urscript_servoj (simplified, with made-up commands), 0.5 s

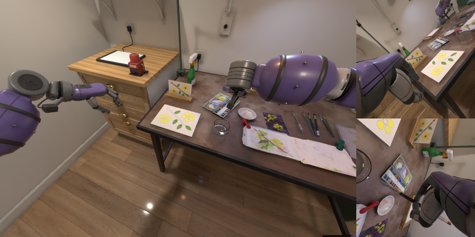R joints 117 67 -96 114 34 -87 18, 528 -410 203, -1 -81 -59, 95 17 -25, 0, tips 18 37 106, 19 54 108, 6 45 63, -10 43 56. L joints 83 38 -39 80 89 -66 -39, 619 131 189, 13 -25 -96, -45 85 -28, 32, tips 15 -23 124, 21 -70 126, 4 -70 125, -13 -71 122. Torso joints 392. Base. Camera 176 -22 522, 66 -19 -72, -28 -96 0
right: servoj([2.0355, 1.1726, -1.6724, 1.9939, 0.5931, -1.5120, 0.3078])
right: rq_move(255)
right: set_thumb([0.018, 0.037, 0.106])
right: set_index([0.019, 0.054, 0.108])
right: set_middle([0.006, 0.045, 0.063])
right: set_ring([-0.010, 0.043, 0.056])
left: servoj([1.4568, 0.6555, -0.6840, 1.4010, 1.5525, -1.1460, -0.6864])
left: rq_move(171)
left: set_thumb([0.015, -0.023, 0.124])
left: set_index([0.021, -0.070, 0.126])
left: set_middle([0.004, -0.070, 0.125])
left: set_ring([-0.013, -0.071, 0.122])
set_torso([0.392])
set_base([0.000, 0.000, 0.0000])

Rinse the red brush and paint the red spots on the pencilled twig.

right: servoj([1.8976, 1.1910, -1.6175, 1.6059, 0.4827, -1.1553, 0.4678])
right: set_thumb([0.017, 0.048, 0.101])
right: set_index([0.022, 0.041, 0.097])
left: set_thumb([0.015, -0.024, 0.124])
set_base([0.000, 0.000, 0.0001])
